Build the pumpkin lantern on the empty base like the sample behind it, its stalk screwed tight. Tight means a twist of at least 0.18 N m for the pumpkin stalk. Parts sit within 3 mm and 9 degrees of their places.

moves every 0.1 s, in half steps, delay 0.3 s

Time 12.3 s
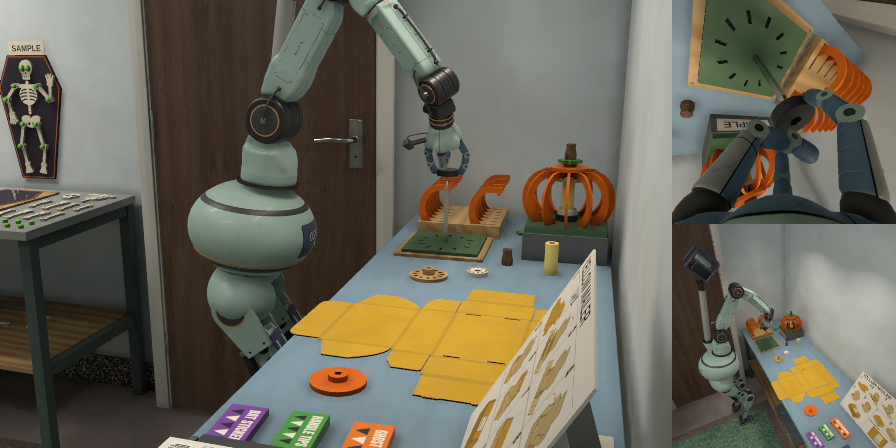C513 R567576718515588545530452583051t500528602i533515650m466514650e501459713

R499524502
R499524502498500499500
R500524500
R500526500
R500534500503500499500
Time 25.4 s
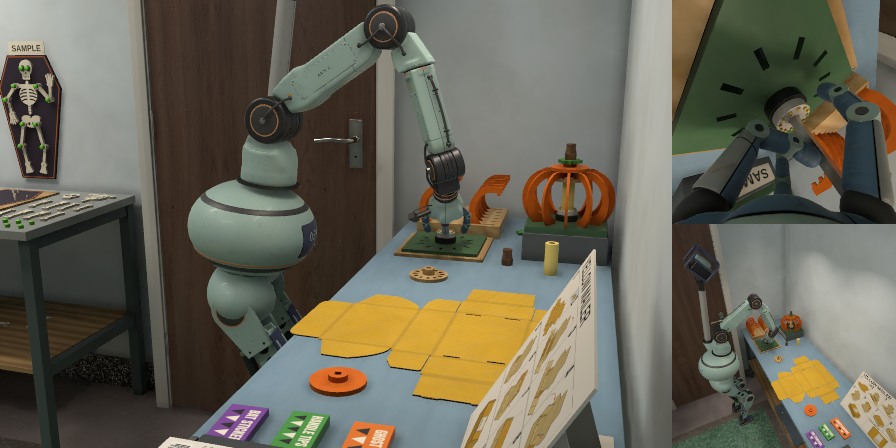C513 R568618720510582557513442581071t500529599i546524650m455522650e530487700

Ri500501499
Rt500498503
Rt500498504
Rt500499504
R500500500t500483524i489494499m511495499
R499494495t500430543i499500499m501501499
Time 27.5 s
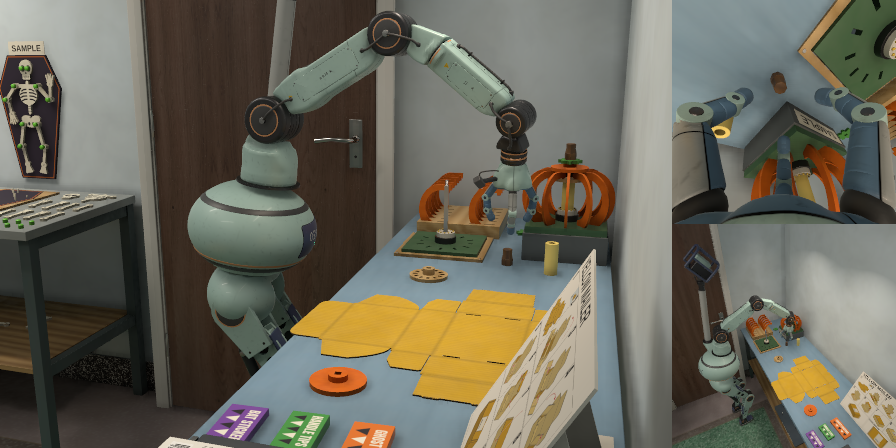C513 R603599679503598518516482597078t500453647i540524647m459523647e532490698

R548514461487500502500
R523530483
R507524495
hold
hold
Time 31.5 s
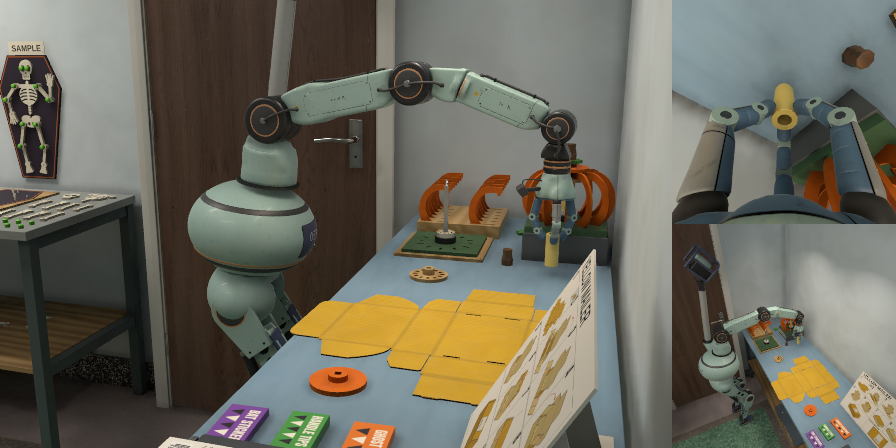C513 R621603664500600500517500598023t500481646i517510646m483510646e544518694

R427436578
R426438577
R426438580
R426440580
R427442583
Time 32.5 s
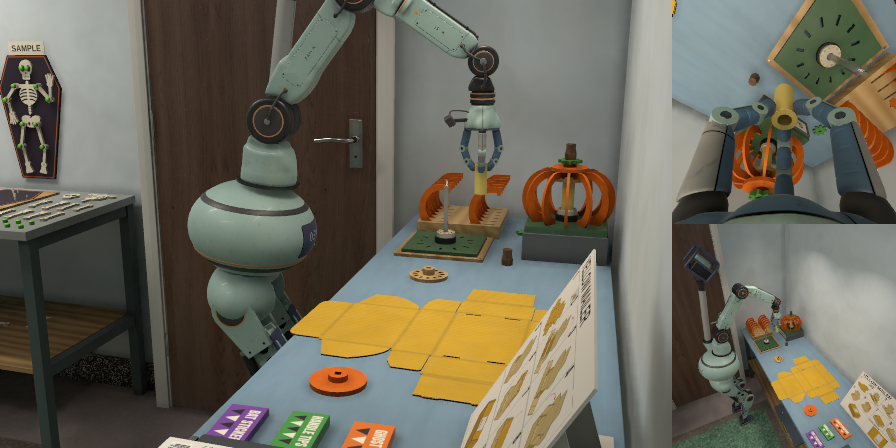C513 R584568703501600500517500599023t500481646i517510646m483510646e511464717

R458488554
R478506531
R492510514
hold
R502500501502500501500
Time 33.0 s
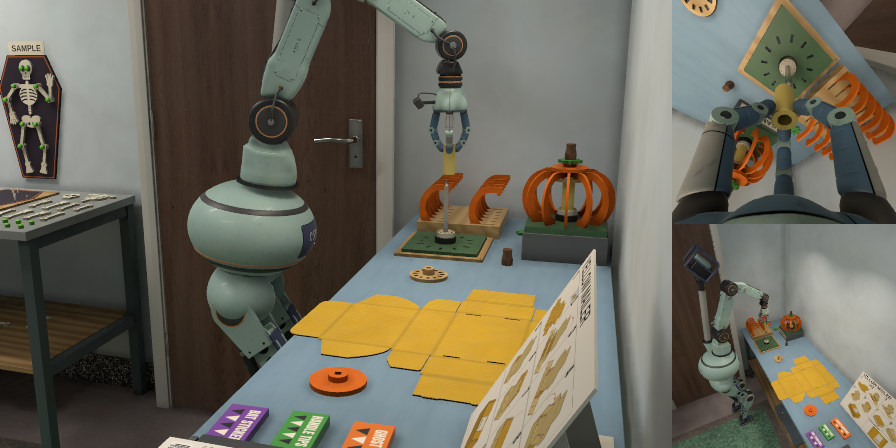C513 R569561722500600500517500599023t500481646i517510646m483510646e494454724

hold
hold
hold
Ri484489491
hold
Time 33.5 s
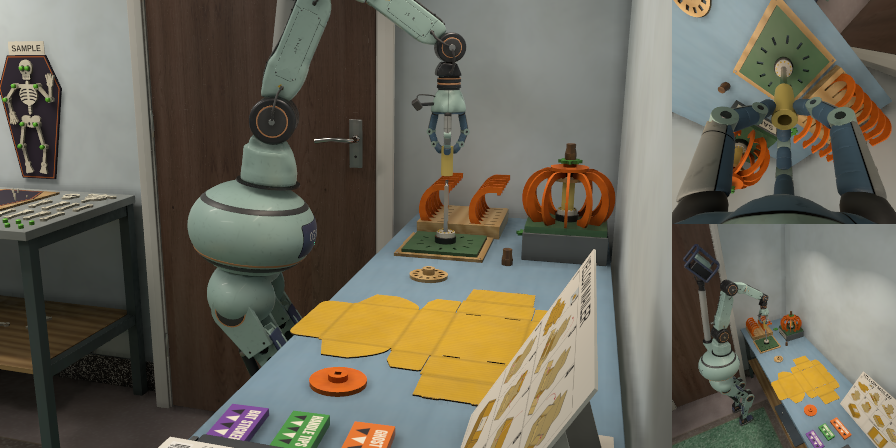C513 R568562723500600501517499599023t500481646i517510646m483510646e494454724

hold
R500510500
R500518500
R503522499
R503520499
R500522500
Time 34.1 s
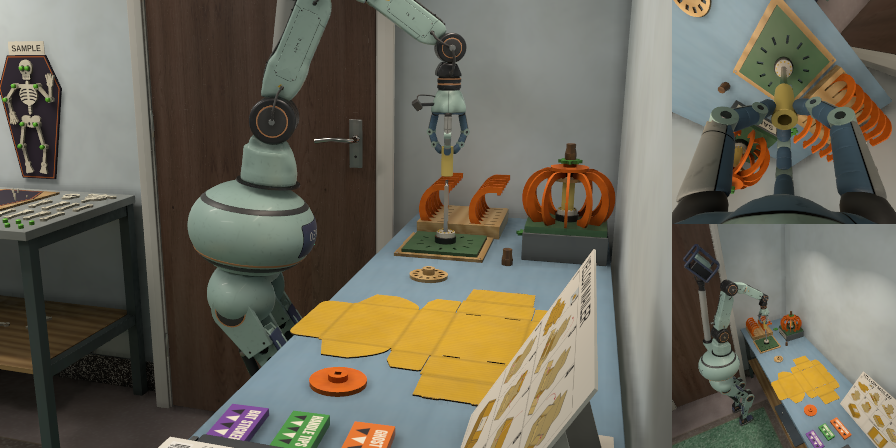C513 R568563723500600501517499599023t500481646i517510646m483510646e494455724

R499522502
R499526502
R500534500
R501546498
R501554498
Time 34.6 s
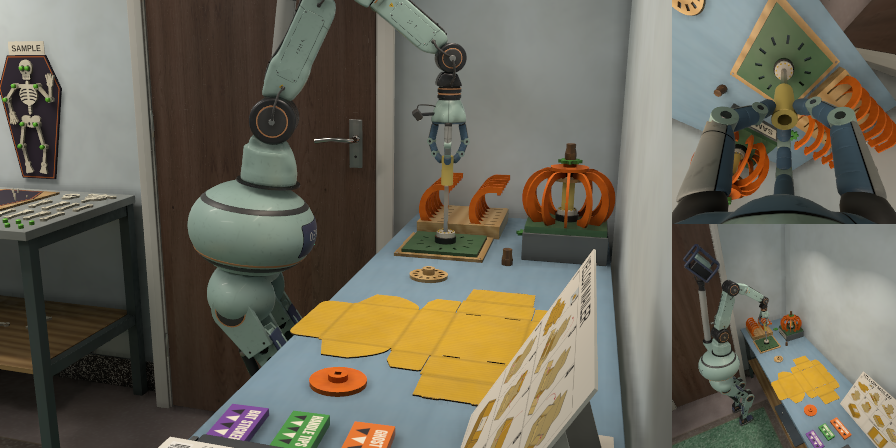C513 R569568723500600501517499599023t500481646i517510646m483510646e497456724

R500558500
R499562502
R500562500
R500560500
R500554500
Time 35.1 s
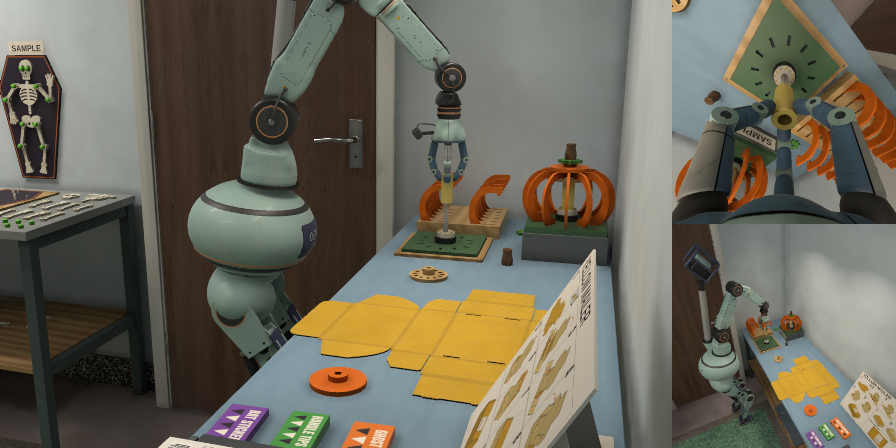C513 R569581723499600501517499599023t500481646i517510646m483510646e505460724

R500546500
R500534500
R500522500
R500510500
hold
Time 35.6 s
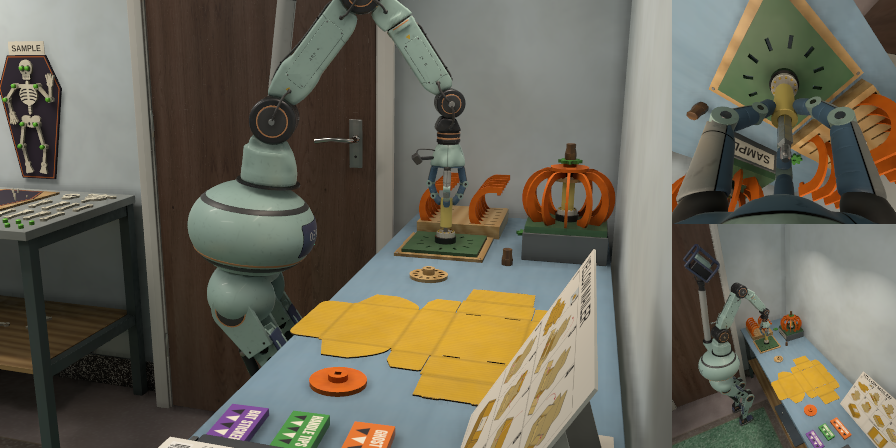C513 R568597723499600501516499599023t500481646i517510646m483510646e514466723

hold
R500500500
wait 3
R500502500t500511495i486491493m514492493
R500502500500502500500t500505498i494496497m506497497
Rt500499500i501500500m499500500
Rt500497500i502501500m498501500
Rt500495500i504502500m496502500
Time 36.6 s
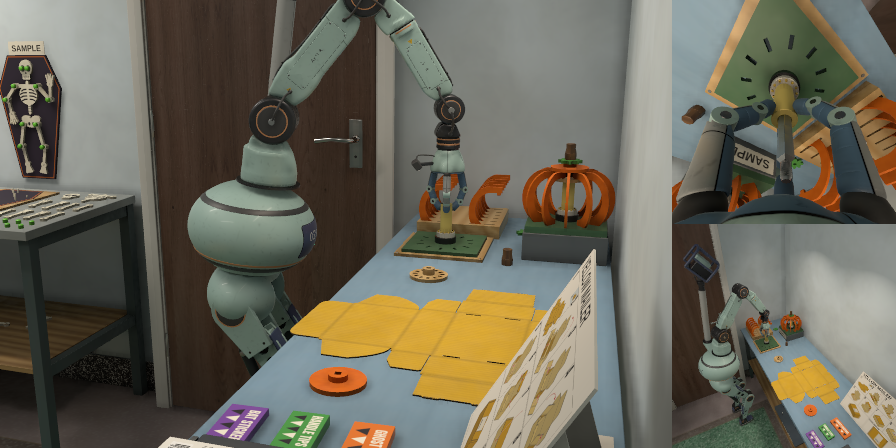C513 R569599723500600501517499599023t500481646i518510646m483510646e516467723

R500500500t500490500i508505500m492505500
R500482500t500492500m493504500
R500456500500498500500i504503500
R498424499t500499500i501501500
R497402494
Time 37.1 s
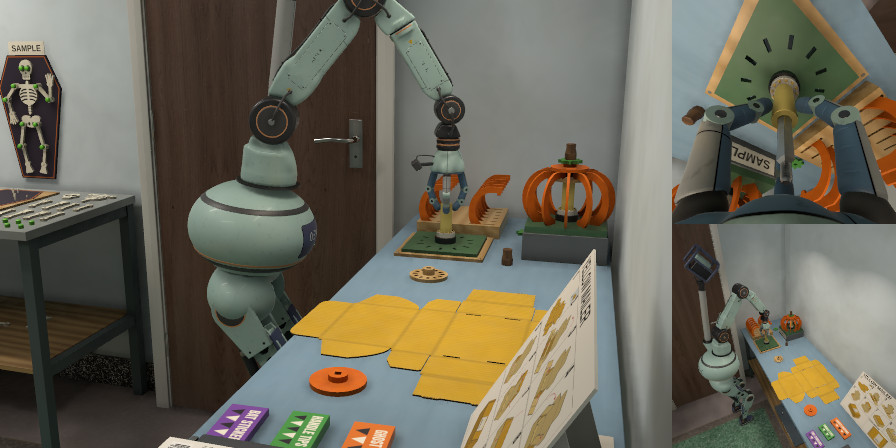C513 R568599723500600501517499598035t500475647i522512647m478513647e516467723

R487408463500502500500
R473428427500506500500
R465456404499516502500
R463482396499524502500
R467524393497520501500
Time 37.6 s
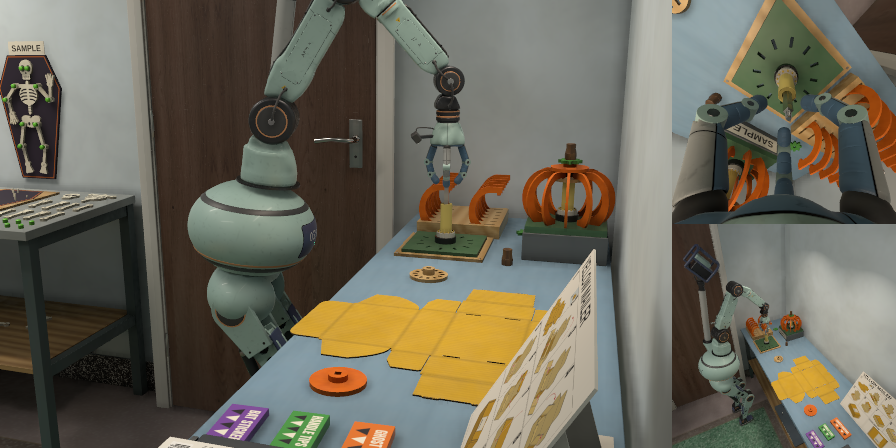C513 R567580720500600501517499599045t500470647i526515647m474515647e503459723

R471562398498514499500
R474582400
R474584400
R473584402497502501500
R473584402
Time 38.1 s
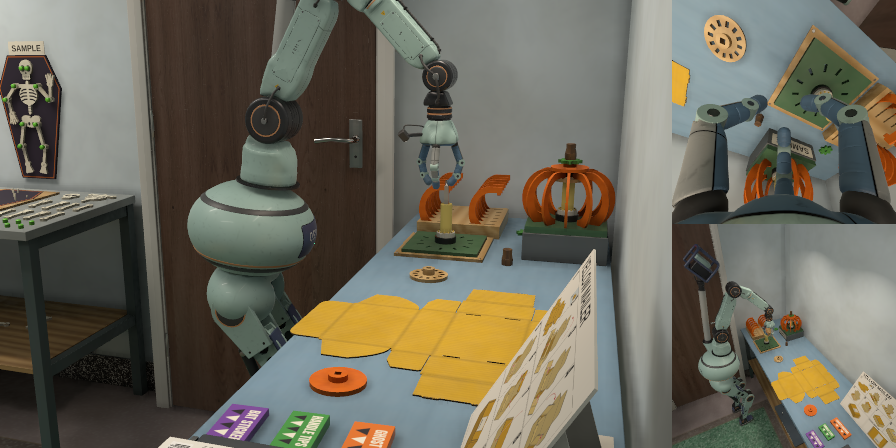C513 R558580693501600501532499595045t500470647i526515647m474515647e499458715

R476584410
R479582424
R488568452
R496552479
R499528495
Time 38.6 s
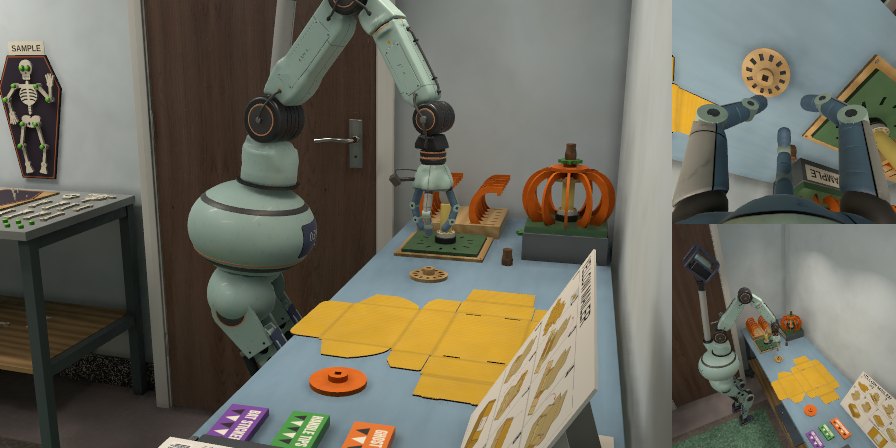C513 R552602667500600501534499594045t500470647i526515647m474515647e510469698

hold
hold
hold
hold
R500512500
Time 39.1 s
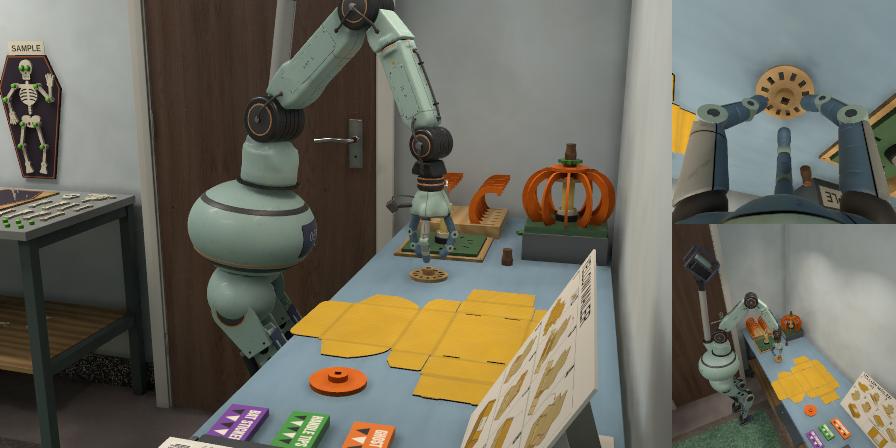C513 R550613660500600500534500594045t500470647i526515647m474515647e515476691

R499522502
R499528502
R500528500
R500528500
R500524500
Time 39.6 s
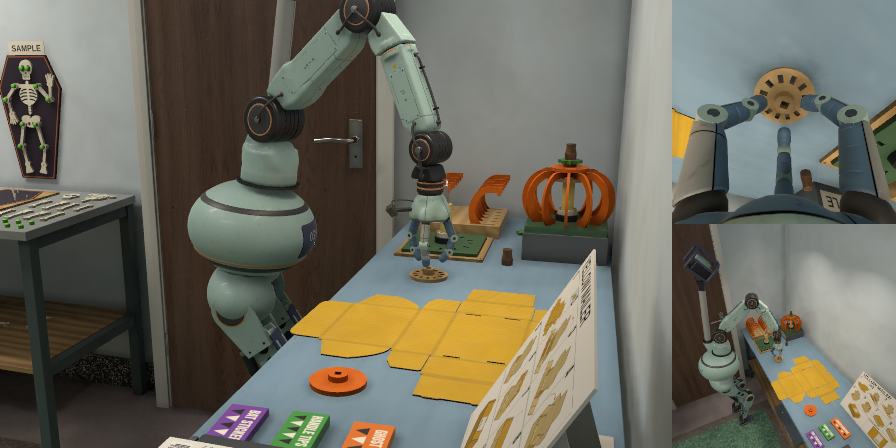C513 R550616660500600500534500594045t500470647i526515647m474515647e517478690

R500514500
hold
hold
Rt500505500i495497500m504497500
hold
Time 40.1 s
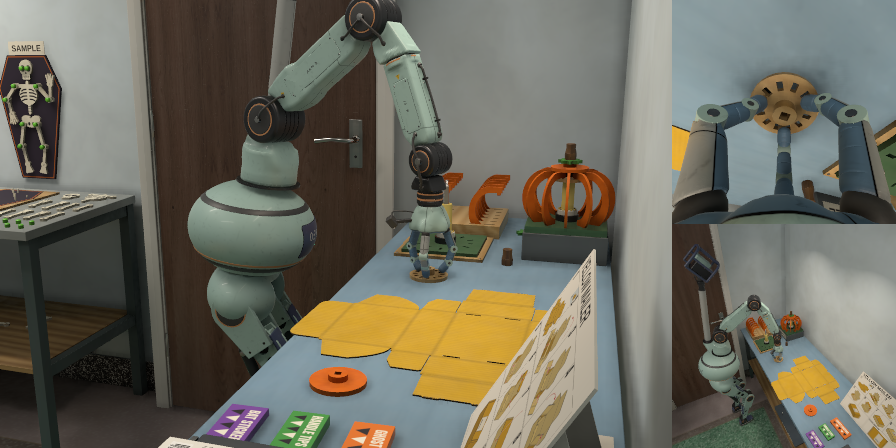C513 R550622660500600500534500594045t500470647i526515647m474515647e520482688

R500500500502502501500t500505500m504497500
Rt500505500i495497500m504498500
R500500500500500500500t500505500i495497500m504498500
Rt500505500i495497500m504498500
Rt500505500i495497500m504498500
Rt500500499i499500500m504498500
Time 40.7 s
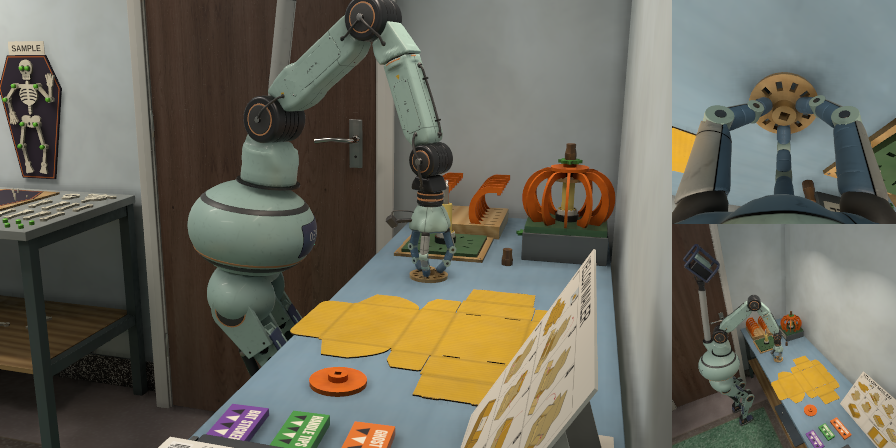C513 R550622660500600501535500594031t500477647i520512647m479512647e520482687

Rt500499500m505497500
R500498500t500507498i492495496m507496497
R498476499t500513495i485491492m512493493
R501452503t500513495i484490492m512493493
R506428517
R515414534
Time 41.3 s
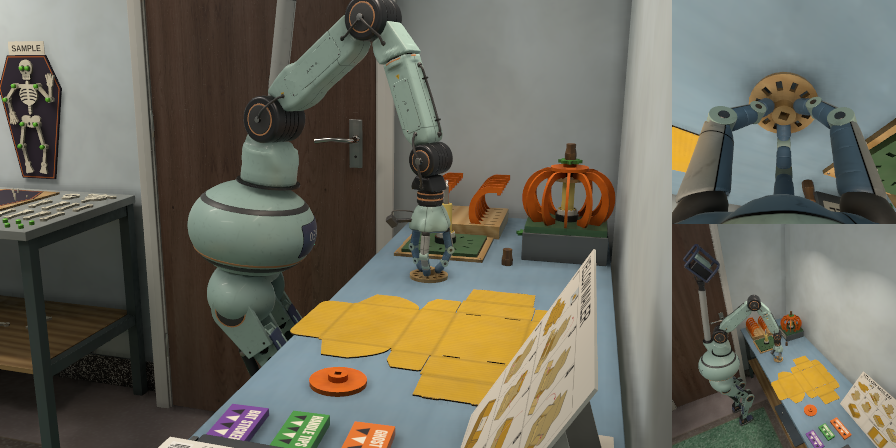C513 R550621660500600500534500594024t500479647i518510647m483509647e519482688

R523408552500502500500t500512494m513493493
R531410566t500514494i483488491m515492492
R533412572502502501500t500515493i481487489m516491491
R534410573502504501500t500516493i480486488m517490490
R534412570500504500500i481486488
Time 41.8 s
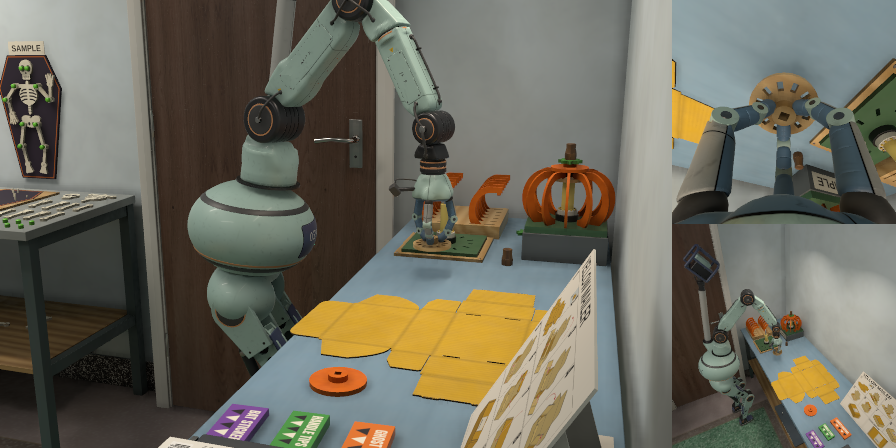C513 R553602667500600500535500594022t500481647i516510647m483509646e511469698

R533414572500506500500m517491490
R529428579502510501500
R526448587503514499500
R522472598503510499500
R520486610502506501500
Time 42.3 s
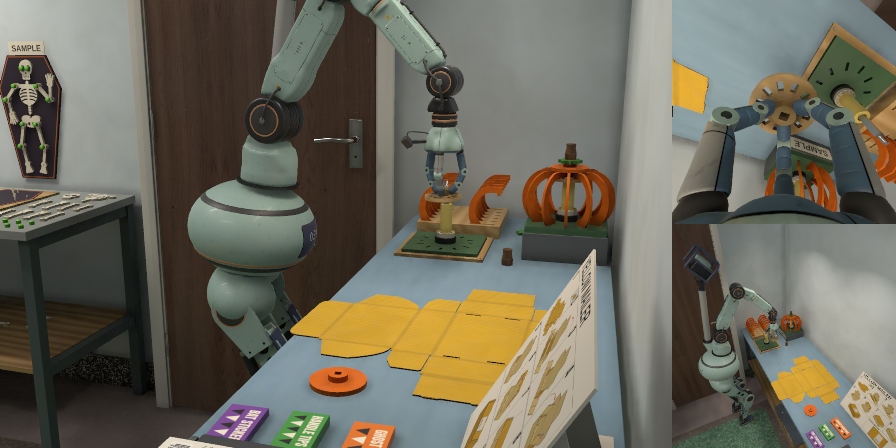C513 R561578686500600499538501592022t500481647i516510647m484509646e500459713

R516496608502504501500
R514502596
R510514563503502499500
R506522533
R504516514t500513494i484487490m514493493
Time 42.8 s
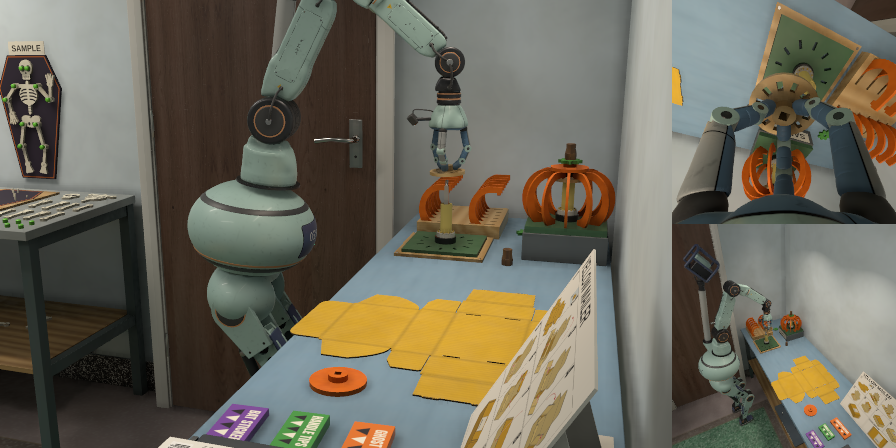C513 R567570714500600499546501589022t500481647i516510647m484509646e497456722

Rt500511495i487489492m511494495
hold
hold
hold
hold
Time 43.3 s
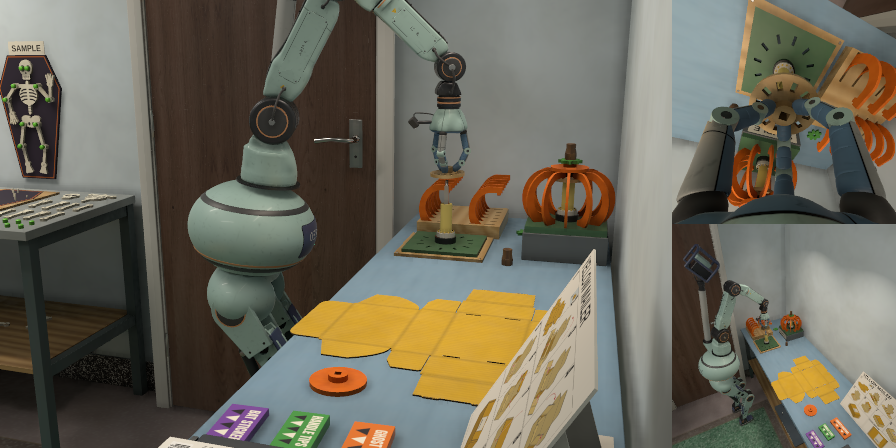C513 R569573723500600500547500588022t500481647i517510647m484509646e500457724

hold
R500504500499500502500
R500508500498500503500
R502510501497500505500
R502512501497500505500
R500512500
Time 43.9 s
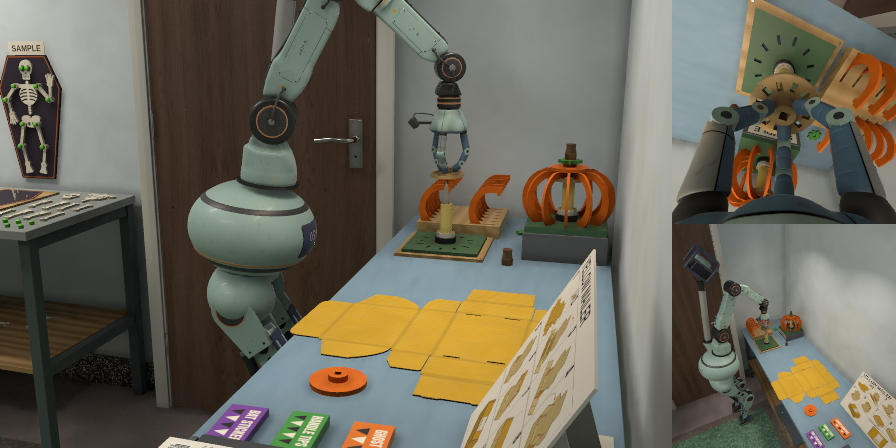C513 R569574723499600500547500588022t500481647i517510647m484509646e500457724

R501510498
R500512500
R500512500
R500512500
R500510500
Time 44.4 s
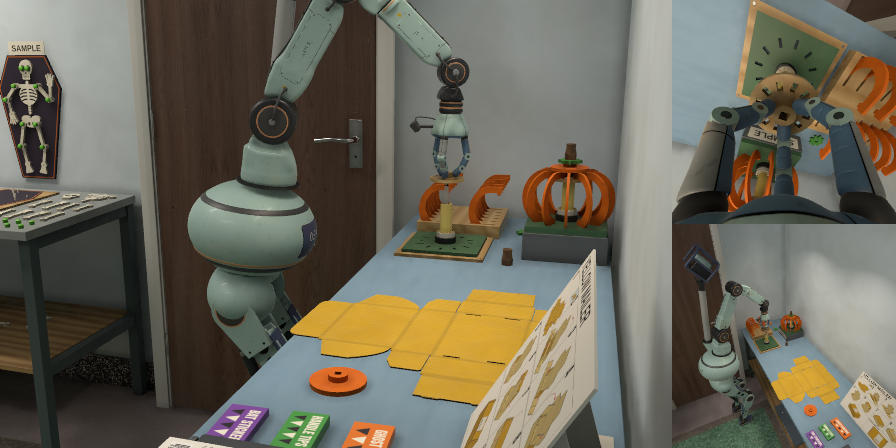C513 R569577723497600499547503588022t500481647i517510647m484509646e503459724

R500510500
R500512500
R500512500
R500508500
R500504500t501512495i486488492m510494495
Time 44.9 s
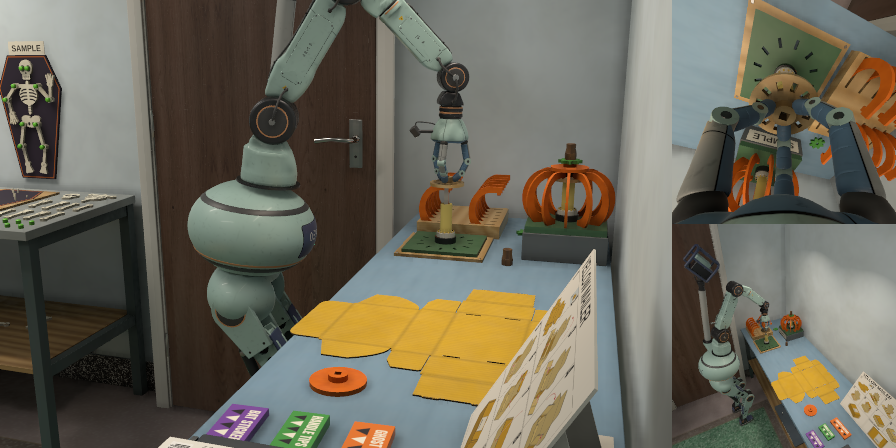C513 R569580723497600499547503588022t500481647i517510647m484509646e505460724

hold
hold
hold
R500514500
R500528500
R500538500
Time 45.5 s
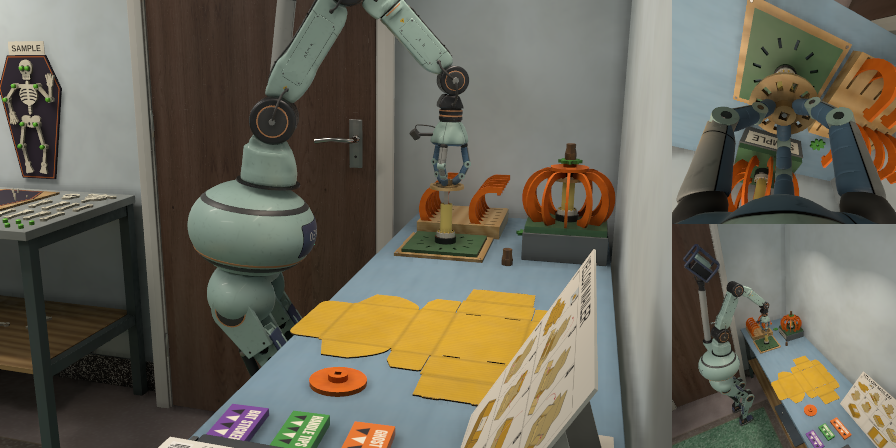C513 R569582723497600499547503588022t500481647i517510647m484509646e506461724

R500540500
R500534500
R500522500
R500512500
hold
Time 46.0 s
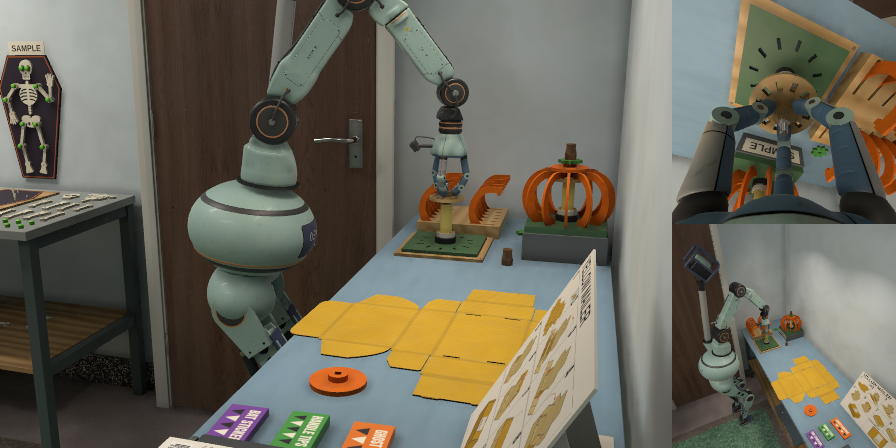C513 R569590723497600499547503588022t500481647i517509647m484509646e511463724

Rt501513494i485487491
Rt501515493i483486490m512492494
Rt501512495i487489493m510494495
Rt500504499i495496498m504498499
Rt500499500i501501500m499501500
Rt500497500i503502500m497502500
Rt500495500i504502500m496503500
Rt500494499i506503500m494503500
R500498500t500496500i506503500m494504501
R500484500t500499500i505503500m494503501
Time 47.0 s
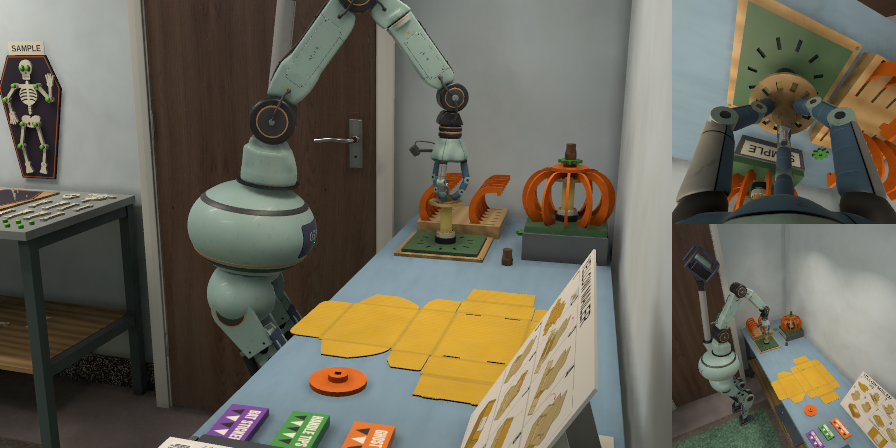C513 R569592723497600499547503588026t500479647i518511647m482510646e512465724

R500466500i502501500
R500438500i499500500m500499500
R498422508500498500500m502499500
R492442546496494491500
R485472591491490479500
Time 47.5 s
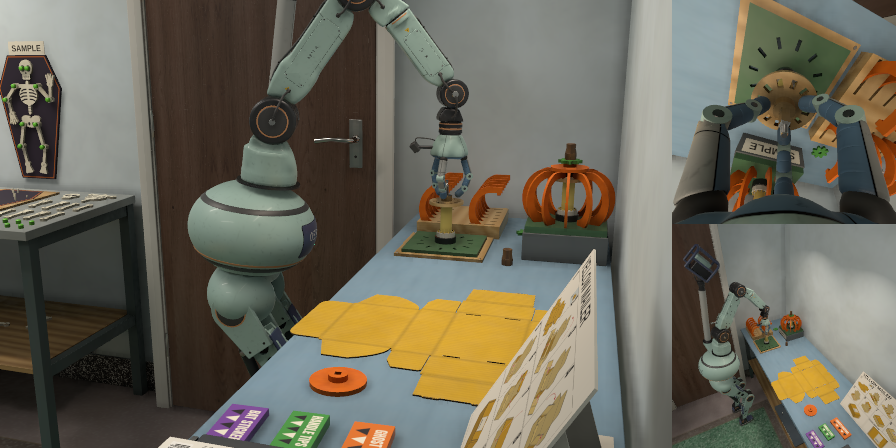C513 R569589723497600499547503588039t500474647i524514647m476514647e510463724

R480502620489486471500
R478520630487484470500
R479528624486486471500
R483528615488488472500
R488534576495490481500
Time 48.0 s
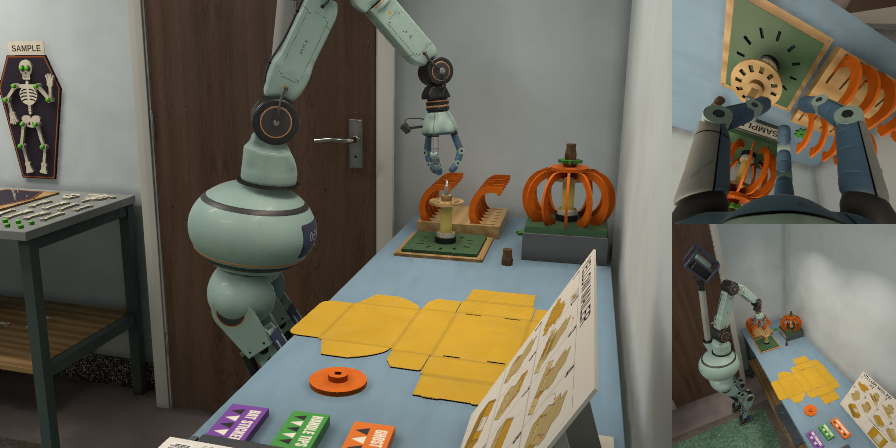C513 R566577740511599493541502591036t500474647i523513647m477513647e497456730

R494538538499494490500
R498526512
hold
hold
hold
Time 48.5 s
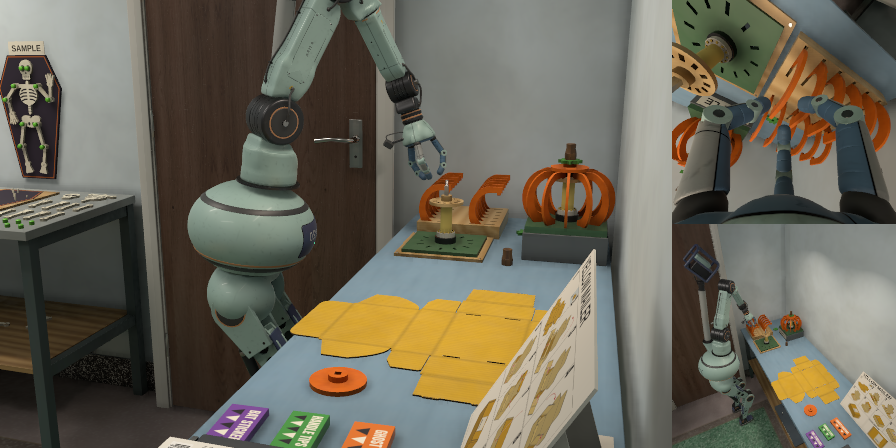C513 R562586764531594486531503595036t500474647i523513647m477513647e499458741

hold
hold
R501516498500502500500
R504532498
R503538499
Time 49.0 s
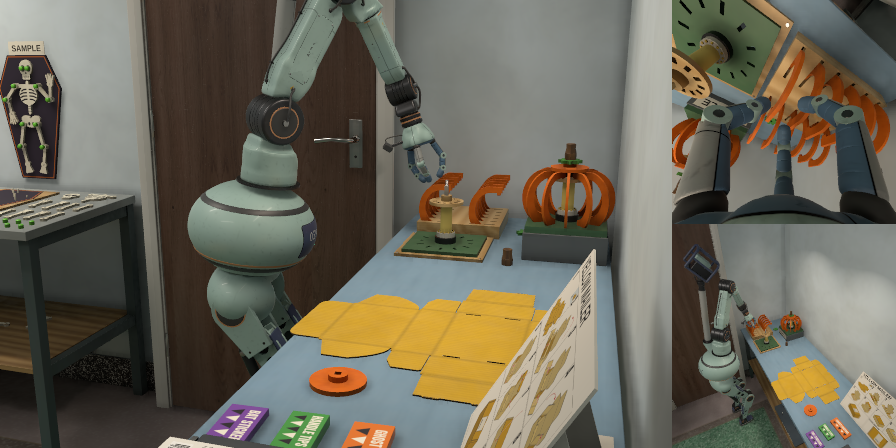C513 R563587764532594487531503595036t500474647i523513647m477513647e500458742

R500536500
R498522499
R500508500
hold
hold
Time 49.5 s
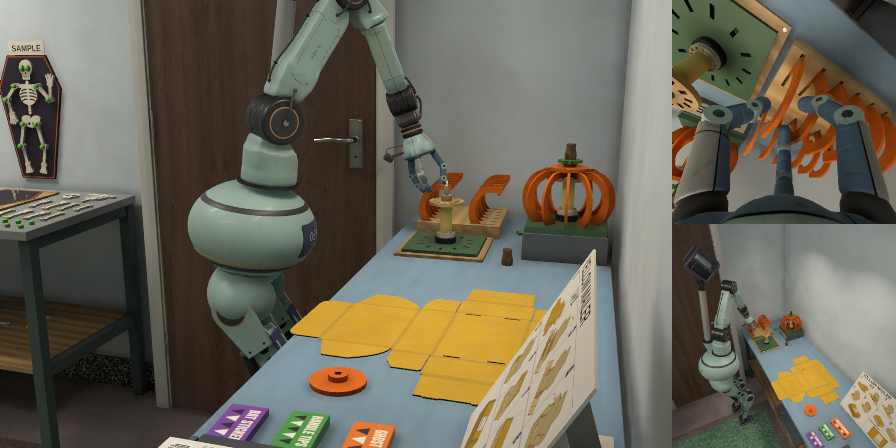C513 R563595764531594487532503595036t500474647i523513647m477513647e505462745

Rt500506500i496497500m505497500
R500500500500502500500
Rt500506500i496497500m505497500
Rt500506500i495498500m505497500
Rt500506500i495498500m505497500
Rt500506500i495498500m505497500
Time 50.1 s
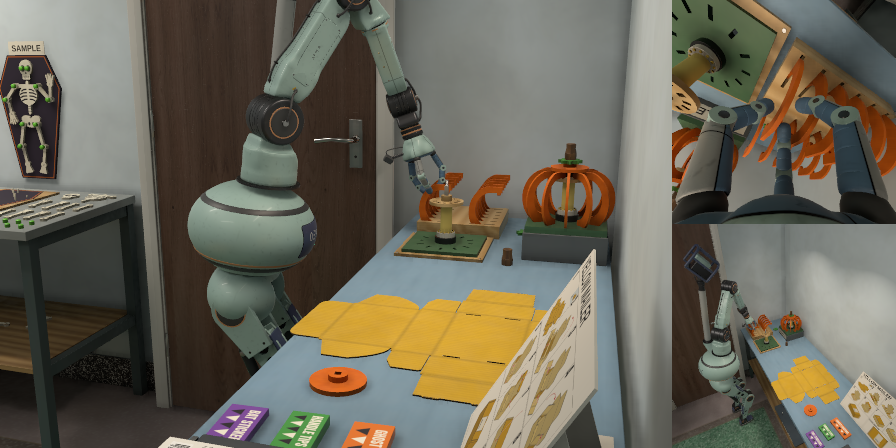C513 R563595764531594486533503594027t500479647i520511647m481511647e506462745

Rt500506500i495497500m505497500
Rt500505500i496497500m505497500
Rt500501500i495497500m501499500
Rt500503499i499499499m502498499
Rt500510495i490494494m511493493
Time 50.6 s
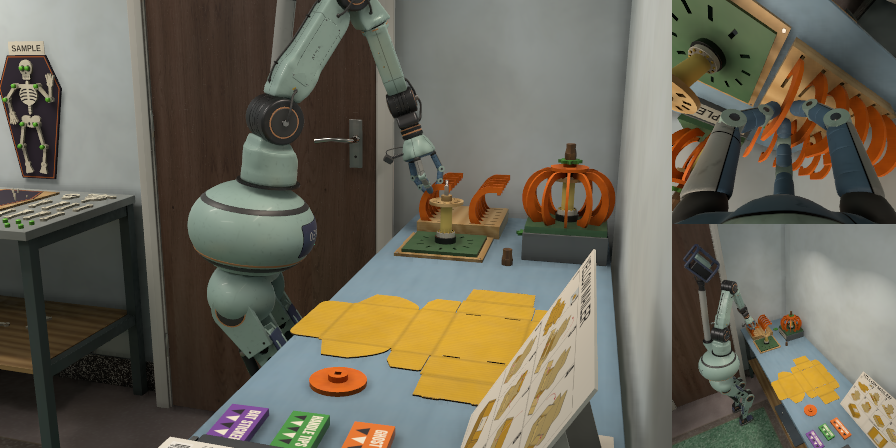C513 R563595764531594486533503594012t500488647i513508647m488507647e506462745

Rt500517490i484490488m519488487
Rt500519489i481488486m520487485
R500496500t500519489i485488489m516487488
R500484500t500520488i483486487m517485486
R500468500500498500500t500521487i481486485m518484485
R500446500
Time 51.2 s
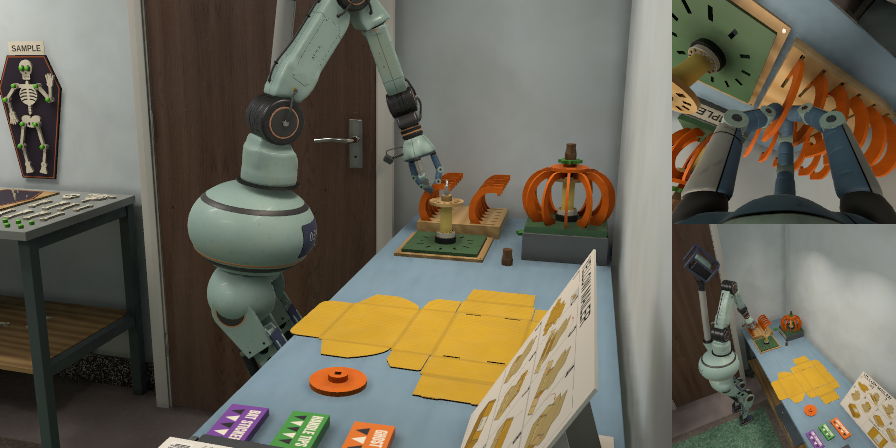C513 R563595764531594486533503594002t500490646i506507644m495507644e506462745

R498428496502504501500m517484485
R488426481513526498500
R478434462524552495500
R471452446528570495500
R468466443532576497500m516483486
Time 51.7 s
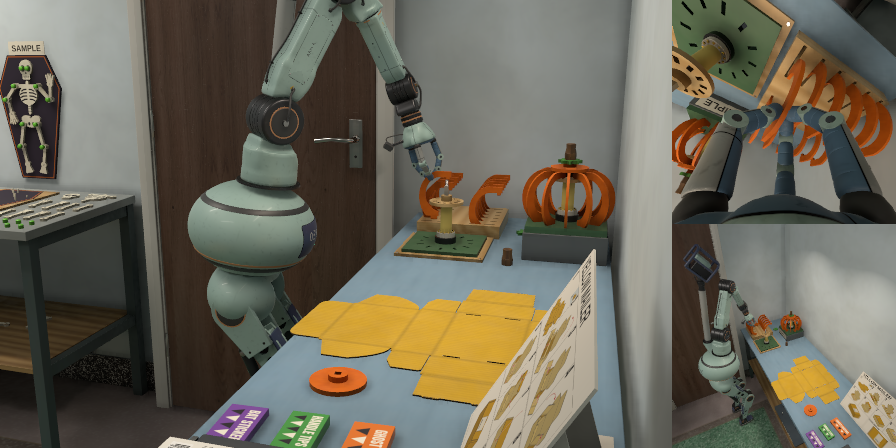C513 R563584764531594487533502594002t500490646i506506644m495506644e498457740

R468472443532580497500
R467472442532582497500m520486484
R467474442531580499500
R467472442532580500500
R467472442531582502500
